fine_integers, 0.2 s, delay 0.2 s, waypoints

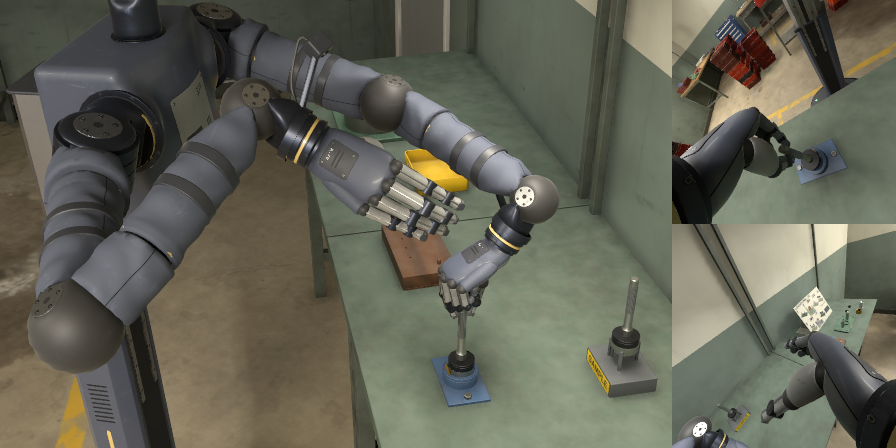R 509 -251 506, 63 50 -60, 64 -76 3, 96, tips 15 -12 123, 21 106 124, 4 106 125, -13 107 122, -28 104 102. L 537 -15 150, 0 0 -100, 90 44 0, 3, tips 14 -33 124, 16 -58 126, 7 -45 64, -10 -43 57, -22 -42 52. Base. Camera 634 -1154 1023, -21 82 -53, 97 22 -5
50945,-25101,50595,-24195,-9052,-12307,9600,1494,-1205,12306,2112,10566,12424,395,10634,12532,-1255,10670,12162,-2816,10436,10223,53674,-1453,14972,-16559,-26673,24,301,1430,-3318,12437,1624,-5781,12581,666,-4459,6404,-969,-4255,5681,-2194,-4167,5163,0,0,0

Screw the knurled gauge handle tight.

50961,-24985,50600,-24199,-9056,-12307,9600,1492,-1200,12307,2112,10562,12425,393,10631,12533,-1256,10666,12164,-2816,10434,10224,53754,-1372,14933,-16532,-26692,23,9600,1497,1165,12310,2170,-10410,12496,592,-10327,12574,-962,-4042,6284,-2069,-3924,5673,31,5,2
